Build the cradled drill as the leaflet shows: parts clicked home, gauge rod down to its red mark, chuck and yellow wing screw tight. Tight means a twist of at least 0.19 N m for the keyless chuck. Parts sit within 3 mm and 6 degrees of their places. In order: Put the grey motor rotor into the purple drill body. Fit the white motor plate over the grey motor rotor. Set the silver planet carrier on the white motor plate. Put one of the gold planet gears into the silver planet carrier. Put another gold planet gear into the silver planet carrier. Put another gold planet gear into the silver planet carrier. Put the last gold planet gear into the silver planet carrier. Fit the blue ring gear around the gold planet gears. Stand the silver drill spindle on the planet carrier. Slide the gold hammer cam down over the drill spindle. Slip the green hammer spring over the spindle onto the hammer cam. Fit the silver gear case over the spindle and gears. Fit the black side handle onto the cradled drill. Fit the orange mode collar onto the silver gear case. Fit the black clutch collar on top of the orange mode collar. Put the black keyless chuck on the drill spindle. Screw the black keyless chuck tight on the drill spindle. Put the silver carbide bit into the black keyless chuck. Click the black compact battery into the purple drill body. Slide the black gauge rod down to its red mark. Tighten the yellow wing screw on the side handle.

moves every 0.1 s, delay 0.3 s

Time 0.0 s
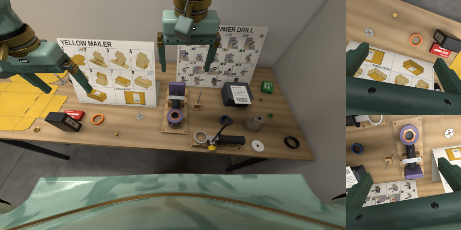C560 R506562322499600500400499498110e577510304 L422572311500600500400500498110e368535266

hold
R500495499
R500487499
R500485500 L500499499
R500487500
R500492499
R500496499
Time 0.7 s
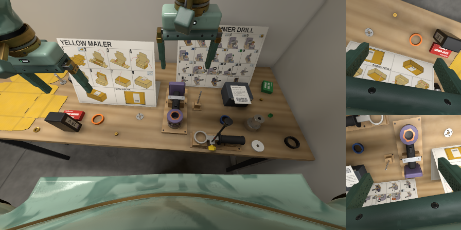C560 R506558322499600500400499498110e577507303 L422572311500600500400500498110e368535266

hold
hold
hold
hold
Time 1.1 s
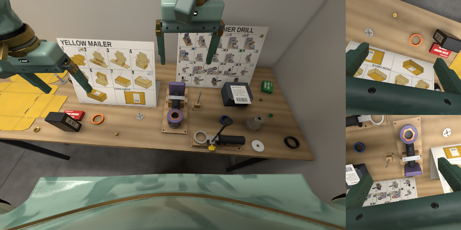C560 R506556322499600500400499498110e577506302 L422572311500600500400500498110e368535266

R499500499499501501500
R497500497498502502500
R495500495497503504500e502499499
R493500492496505505500e504498498
R491499490495507506500e503499499
R488498489493508508500e502501500
R486497487491510509500e505501499
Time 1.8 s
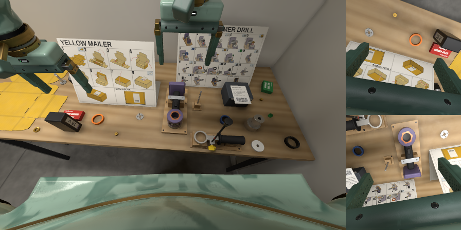C560 R504556320495600496400495502110e577506302 L422572311500600500400500498110e368535266

R484496485489512510500e505501499
R481493483488514511500e505499498
R479490482485516512500e506502499
R477487482482518513500e506502499
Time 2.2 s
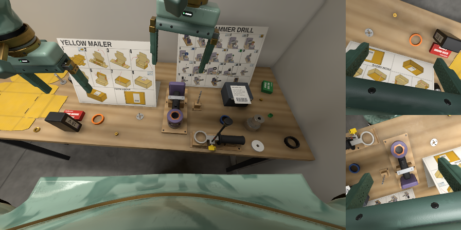C560 R499555315482597486403485517110e579506302 L422572311500600500400500498110e368535266

R475483483480521514500e508501498
R473477484477523514500e508501498
R473472487473525514500e507501498
R473468491470527513500e509503498
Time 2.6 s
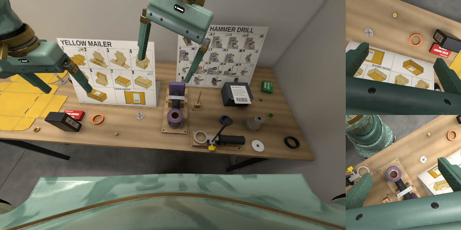C560 R489551308460587471414476546110e581506301 L422572311500600500400500498110e368535266

R474464497466529513500e509503498
R476460504463530512500e509501497
R479457512459531511500e510502497
R482457520456532511500e510503497
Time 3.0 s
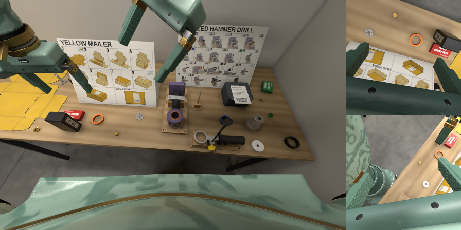C560 R479540303436566462439486578110e584507300 L422572311500600500400500498110e368535266

R487460529452532511500e510503497
R493464538449532511500e510503497
R500469547447532510500
R507478552445532510500
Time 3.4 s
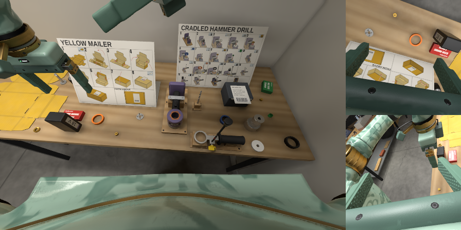C560 R470522308411531468479533592110e587507299 L422572311500600500400500498110e368535266

R513489555443532511500
R520500556442531512500
R526512554442531512500
R531524550442531511500
